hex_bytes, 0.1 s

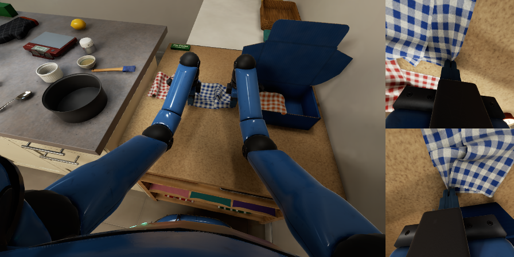R 193 614 556, 1 100 5, 16 -5 99, 2. L -10 620 579, 0 100 4, -11 4 -99, 2. Base. Head 7 56. Camera 643, 0 83 56, 100 0 0

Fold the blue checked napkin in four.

8007F58028028037DBF267F08097F280F80080EFFF800800800800800
